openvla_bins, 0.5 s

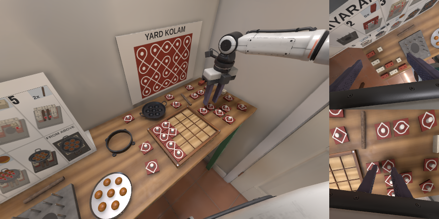R 220 -42 604, -1 70 71, 94 -23 24, 40. L -470 151 149, 0 71 71, 96 -20 19, 128. Base. Head -16 45. Camera 450, 0 -71 -71

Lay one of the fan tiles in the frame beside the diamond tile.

137 136 143 126 122 122 81 128 128 128 128 128 128 255 128 128 128 128 128
